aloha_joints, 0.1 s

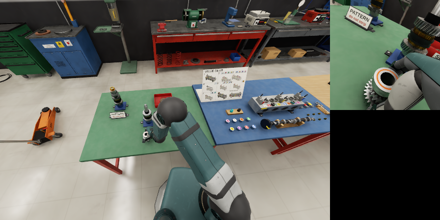R joints -55 53 118 -33 31, 335 448 18, -17 30 -94, 86 51 1, 57, tips 15 7 125, 21 78 125, 5 81 125. Torso joints 696. Base. Camera 12 196 842, 59 19 -79, 30 -95 0
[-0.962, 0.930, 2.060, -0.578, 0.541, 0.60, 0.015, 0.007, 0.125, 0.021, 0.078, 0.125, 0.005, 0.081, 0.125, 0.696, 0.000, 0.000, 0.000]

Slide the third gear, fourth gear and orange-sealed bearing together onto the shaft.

[-0.965, 0.932, 2.059, -0.571, 0.545, 0.39, 0.017, 0.041, 0.119, 0.020, 0.055, 0.120, 0.005, 0.069, 0.122, 0.696, 0.000, 0.000, 0.000]
